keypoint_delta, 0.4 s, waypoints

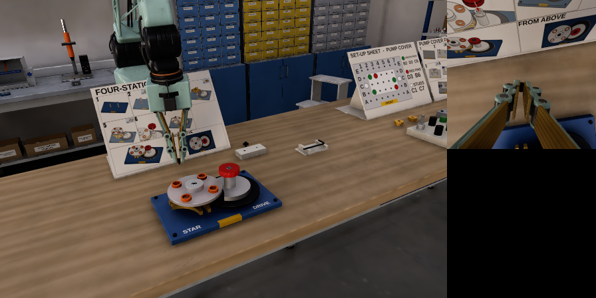R -168 425 878, -1 100 7, 99 0 15, 8. Camera 494, -3 43 90, 100 6 0

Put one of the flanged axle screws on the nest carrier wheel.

R547431360509501501492501499
